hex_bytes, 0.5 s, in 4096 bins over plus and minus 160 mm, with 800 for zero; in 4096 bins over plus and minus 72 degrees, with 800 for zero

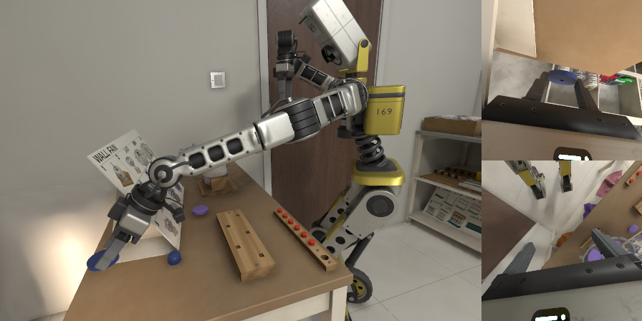R 178 29 976, 0 100 0, -39 0 -92, 110. L -291 297 409, -64 74 -19, 29 0 -96, 53. Base. Camera 371, -2 28 96, 100 6 0

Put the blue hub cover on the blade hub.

80080080080080080000042F7CF3988008008009C0800800800
